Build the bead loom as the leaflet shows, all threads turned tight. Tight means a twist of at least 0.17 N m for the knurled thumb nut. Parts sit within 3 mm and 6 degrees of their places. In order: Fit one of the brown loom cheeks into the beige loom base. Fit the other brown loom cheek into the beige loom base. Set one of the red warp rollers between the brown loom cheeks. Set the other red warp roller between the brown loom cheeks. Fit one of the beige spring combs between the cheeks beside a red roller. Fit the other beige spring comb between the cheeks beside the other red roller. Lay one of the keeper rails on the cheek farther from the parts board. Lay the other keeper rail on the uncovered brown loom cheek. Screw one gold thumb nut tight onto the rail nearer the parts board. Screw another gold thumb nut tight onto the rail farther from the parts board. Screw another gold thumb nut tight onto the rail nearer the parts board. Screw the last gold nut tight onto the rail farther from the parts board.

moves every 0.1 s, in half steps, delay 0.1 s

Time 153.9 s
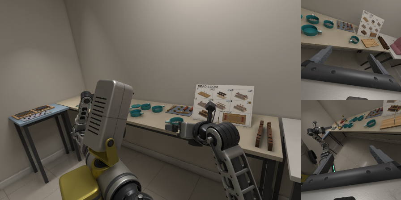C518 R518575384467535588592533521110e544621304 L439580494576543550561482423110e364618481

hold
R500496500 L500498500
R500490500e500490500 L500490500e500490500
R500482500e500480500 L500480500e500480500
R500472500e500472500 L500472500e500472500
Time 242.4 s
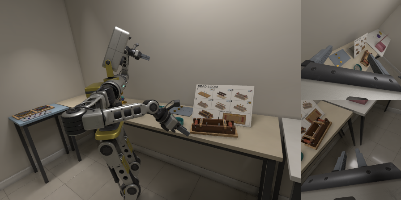C518 R521596402571570508511500401029e408554378 L498518599590543491498482402110e436557637

B487501415
B488501415
B488501416
B488501417
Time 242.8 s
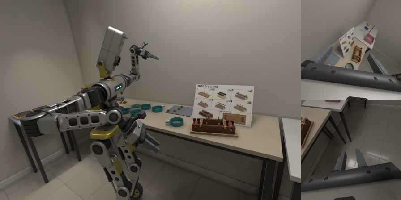C518 R485596380570570490486500401029e370554386 L513518576585543468473482405110e463557628

B488501418
B488501420
B488501423
B489500427
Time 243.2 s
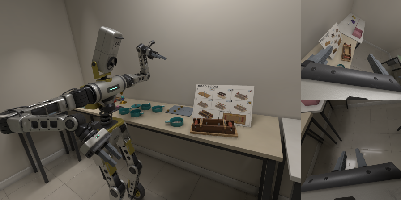C518 R447596368566570473462500408029e337554401 L522518551574543448451482415110e485557614

B490500430
B490501433
B491501437
B492501442
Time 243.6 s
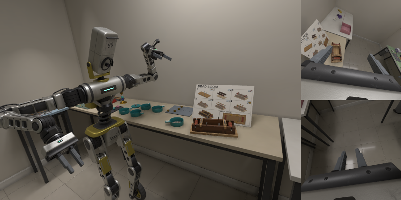C518 R416596365559570461445500416029e317554415 L524518531563543435436482425110e498557602

R502500500 B492500446
B493500451
L500500502 B494500457
B494500463
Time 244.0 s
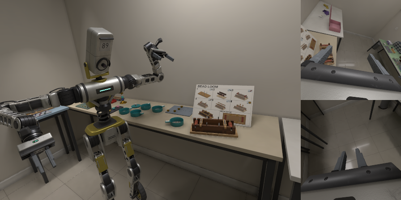C518 R389596367552570452432500427029e300554433 L523518513552543426424482437110e509557588

B495500468
R500500500500498500500 B496500474
R502500498 L500500502 B497500481
B498500487
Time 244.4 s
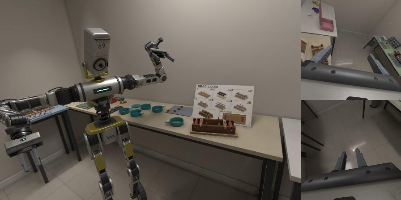C518 R373596371547570447426500433029e291554445 L521518503544543421418482445110e514557578

R502500500 B499500493
B498500500
B493500509
B486500520
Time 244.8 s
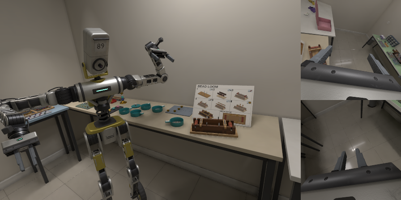C518 R370596372546570446424500435029e289554448 L520518501542543420417482447110e515557576

L499498504 B478500530
R502498502 L499498506 B470499539
B464498548
B458498556
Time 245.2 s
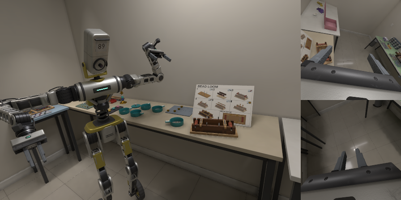C518 R378596378551570450430500429029e291554447 L516518518549543424422482440110e505557593

R500500500 L500500502 B453498563
B449497569
B445496574
R500500500 B443496577
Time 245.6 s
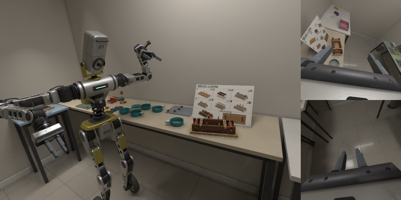C518 R395596395560570462447500415029e296554443 L500518563564543436437482425110e468557638

L498498502 B441495579
B441495580
B441496579
B443496577
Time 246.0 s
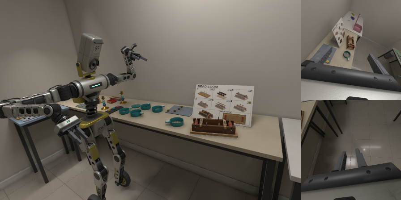C518 R408596415567570475466500406029e300554441 L475518601576543451454482413110e434557664

B446496574
B449496569
L501500496 B453497563
B458498556
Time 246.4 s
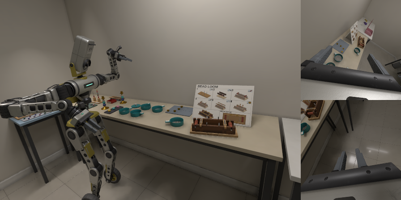C518 R417596442571570493490500401029e306554440 L436518639586543471477482404110e375557691

R498500498 B464499549
B471499540
L503500496 B478499531
B485500521
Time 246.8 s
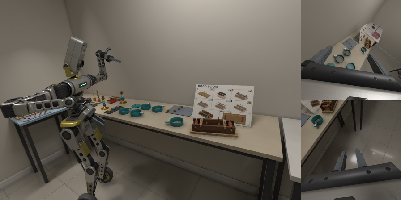C518 R418595456571570502503500400029e309554441 L412518654589543482489482402110e351557697

R500502498 B492500510
L504502499
hold
hold
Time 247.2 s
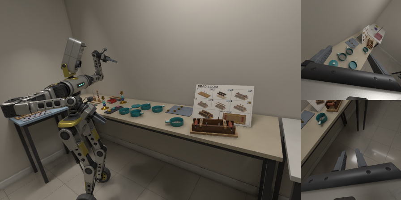C518 R418596460571570505507500400029e309554441 L405518657589543486493482402110e342557698

L500500502
hold
hold
L502500502498498500460
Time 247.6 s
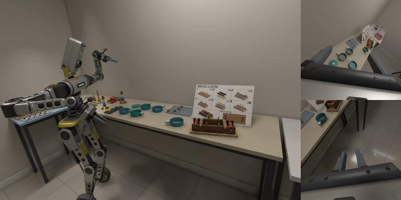C518 R418596460571570505507500400029e309554441 L405518657589543486493482402110e342557699

L510504520493492503460
L520512543485482505460
L530520572474472509460
L538526594467462512465
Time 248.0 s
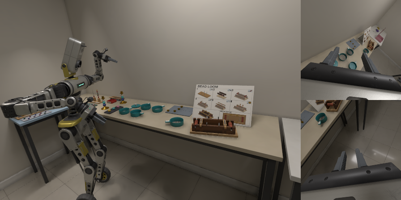C518 R418596460571570505507500400029e309554441 L408520664589544491503474404055e341560698

L540536604465456513500
L536544605465454513500
L530552604467454514500
L524562603469454514500e482512498
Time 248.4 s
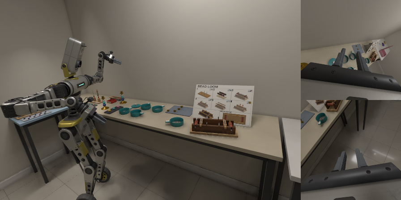C518 R418596460571570505507500400029e309554441 L415527683586551504531454417034e339563698

L518570602470452516500
L510576602472452517500
L502584598476452518500
L497590593478452518500
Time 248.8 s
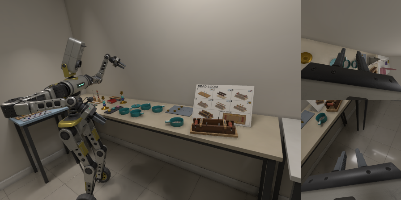C518 R418596460571570505507500400029e309554441 L419542705575563519562443445034e336565698

L488594587480452518500
L481598584481452521500e484504499
L474602578483452521500e484502499
L467604573485452522500e486500499
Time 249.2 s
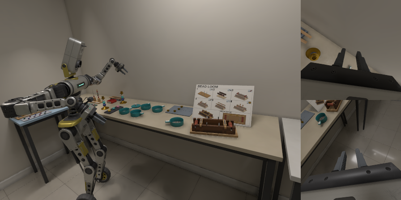C518 R418596460571570505507500400029e309554441 L416565727552579533585449485034e332568697

L460604565489452522500
L453604560491454525500
L444604554493454525500
L439602549497454526500e500510498
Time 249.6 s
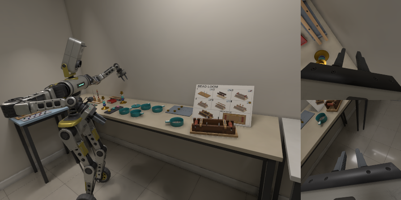C518 R418596460571570505507500400029e309554441 L407588741525589539591465521034e330568697

L434598542499456526500e502510498
L431594537500458529500
L425590529504460529500
L421584525508462530500
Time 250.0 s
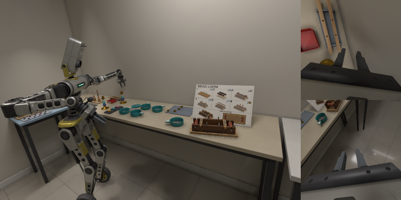C518 R418596460571570505507500400029e309554441 L394607749496591542586482548034e331569697

L418578520508464530500e509510498
L421570515510468531500
L437556510509474524500
L454536507507482518500
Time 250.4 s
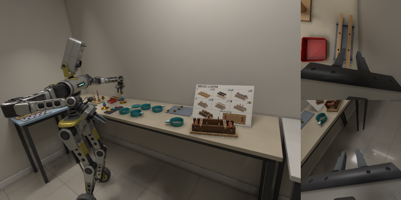C518 R418596460571570505507500400029e309554441 L374626754461582542571497571034e333570697

L477518501502490509500
L494506501
L500500500
hold
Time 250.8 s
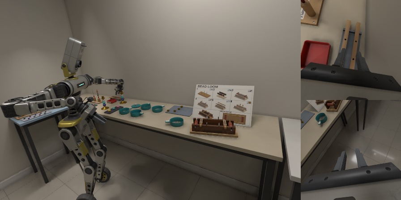C518 R418596460571570505507500400029e309554441 L370629754454579541566500575034e334570697

L498500500
L482502498
L466506497500498502500
L456518497
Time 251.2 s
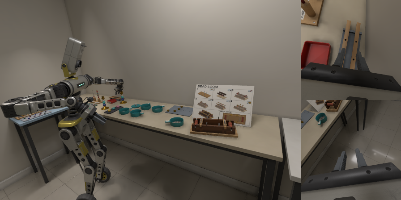C518 R418596460571570505507500400029e309554441 L367630754454579540566500575034e331571696

L457530499500498500500
L474542499
L492546500
L500538500
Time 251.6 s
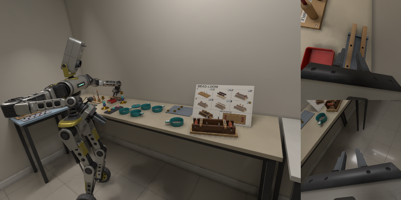C518 R418596460571570505507500400029e309554441 L360636754453579540565500576034e327574695

L500526500
L500512500
L500504500
hold
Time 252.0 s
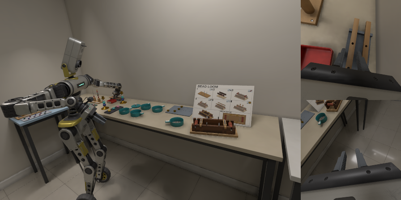C518 R418596460571570505507500400029e309554441 L360642754453579540565500576034e328576695

L500500500500500500466
hold
hold
hold
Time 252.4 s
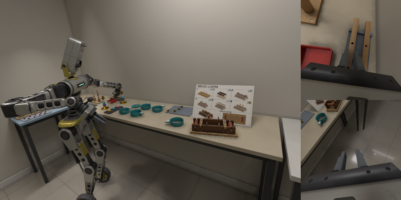C518 R418596460571570505507500400029e309554441 L360642754453579540565500576017e329576695

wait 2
L500478500
L500452500
L502424498
L500404500e485494501
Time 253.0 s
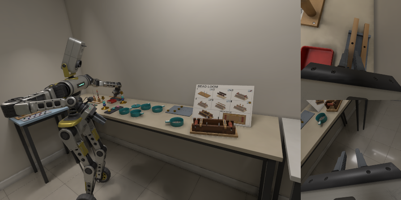C518 R418596460571570505507500400029e309554441 L360635754453579540565500576017e326574695

L500394500
L500396498
L510406490502506502500
L523420478500514502500
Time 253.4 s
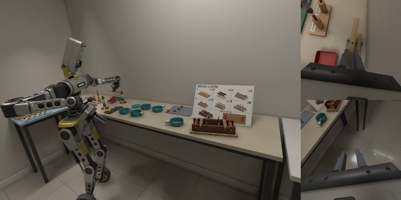C518 R418596460571570505507500400029e309554441 L361612753454579540565500576017e324572695

L543444460500526500500
L563466443500538500500
L578486428500548502500
L588496418500552500500
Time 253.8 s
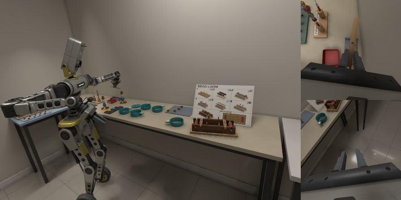C518 R418596460571570505507500400029e309554441 L370602745462579548578500562017e324571695

L591502415498554500500
L593502413498556500500
L594502411498558500500
L594502411498556500500
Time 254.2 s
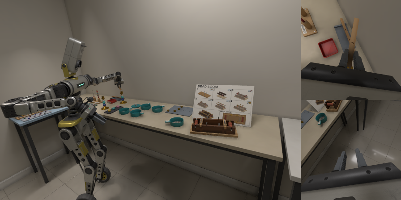C518 R418596460571570505507500400029e309554441 L392602725486578561598501521017e329569697

L594502411498556500500
L596500409498556500500
L595500407498556498500
L595502407498558498500
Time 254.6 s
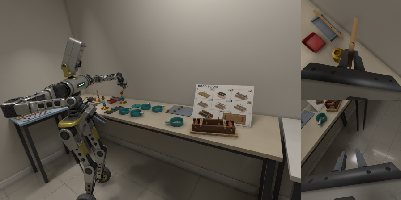C518 R418596460571570505507500400029e309554441 L412602706512579560598501480017e339562698

L595504407498558500500
L593508407500556500500
L590518408500556500500
L588530408498558500500e568438479
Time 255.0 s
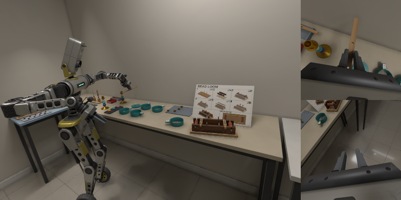C518 R418596460571570505507500400029e309554441 L432603686536579551581501441017e354550697

L586540409498558500500e573434470
L581544414498554498500e577440461
L565540430498544500500e564460464
L547528450498532500500e550470467
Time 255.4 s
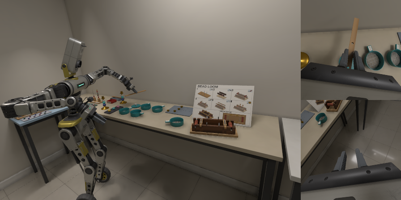C518 R418596460571570505507500400029e309554441 L447611669551579534554501416017e367540691

L526514475498518500500e526482481
Le507492493
hold
hold
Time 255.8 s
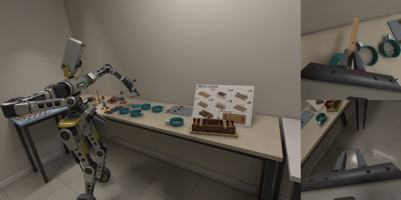C518 R418596460571570505507500400029e309554441 L454615662556579525541500409017e373536687

hold
hold
B500500495
B500500480
L502500498 B500500463
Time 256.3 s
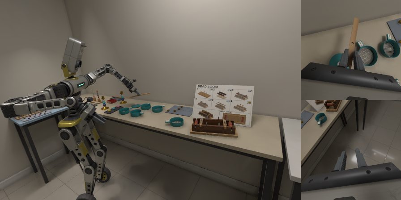C518 R417596459571570504506500400029e309554441 L455615661556579524540500408017e374536687

R498500498 B500500454
R498500498 L501500496 B500500456
B500500469
L500500502 B501500486
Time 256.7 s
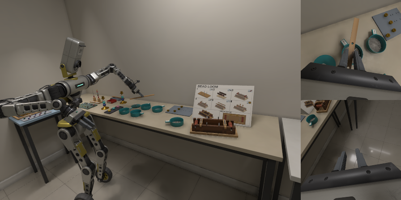C518 R401596446571570494492500400029e290554444 L466615641559579517527500404017e390535677

R502500502 L499500504 B507500492
B517500485
B528499473
R503504496 B538499463
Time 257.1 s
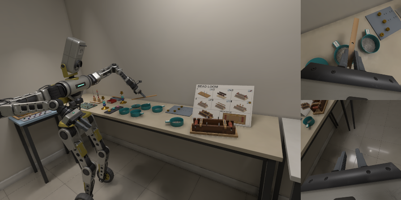C518 R401595441571570491487500401029e290554443 L475614632560579514522500403017e401536672

L503500496 B547498454
B554498446
R500502498 B560497440
L501500496 B564496436
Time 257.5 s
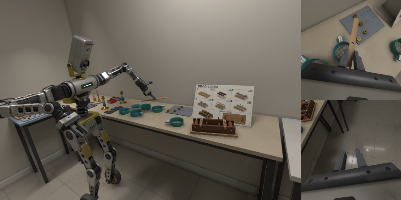C518 R401596422568570480472500404029e292554442 L505614599561579504507500400017e438535650

B566495433
B566496432
B566496433
B563496436
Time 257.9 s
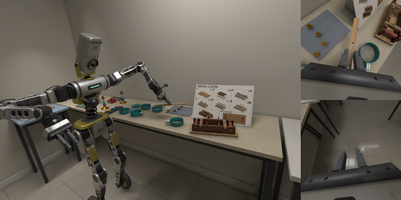C518 R396596398563570466453500412029e294554440 L534615550560579492487500401017e479535613

B559496441
B553497447
B546498454
L499500504 B537499462
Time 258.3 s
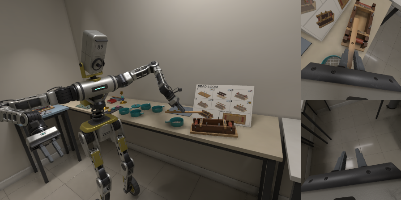C518 R390596381557570458440500420029e294554438 L549615511558579483472500404017e501535586

B527499472
R500498502 B517500483
R502498502 L499498504
hold
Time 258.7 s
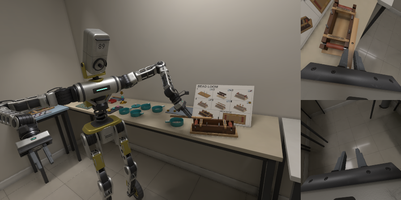C518 R386596373554570453434500424029e295554437 L554615491557579479465500406017e514535565

L499498504
hold
hold
hold
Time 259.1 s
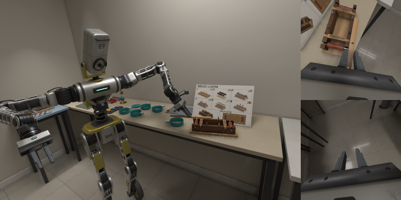C518 R386596373554570453435500424029e295554436 L553615492557579479465500406017e514536566

hold
L500484500
L500466500
L500442500
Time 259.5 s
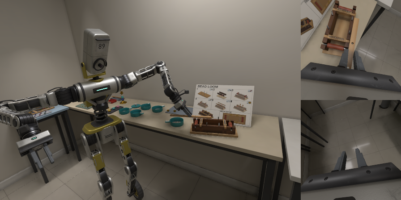C518 R386596373554570453435500424029e295554436 L554612492557579479465500406017e514535566

L500426500
L500434500
L500456500
L500478500
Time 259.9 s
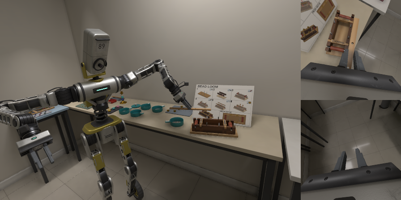C518 R386596373554570453435500424029e295554436 L554599492557579479465500406017e511532571

hold
hold
hold
L500484500
L500466500e496498509
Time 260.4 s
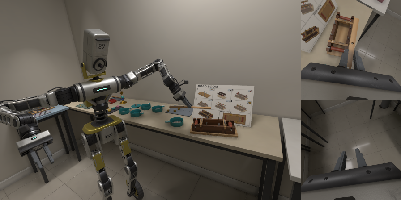C518 R386596373554570453435500424029e295554436 L554597492557579479465500406017e511531572

L500442500e493494513
L500428500e492486511
L500434498
L500456500
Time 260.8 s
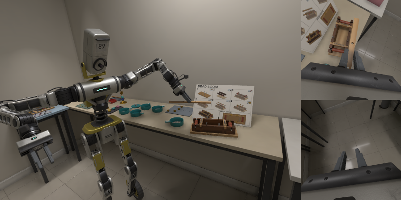C518 R386596373554570453435500424029e295554436 L553584492557579479465500406017e509528574

L500478500
hold
hold
hold
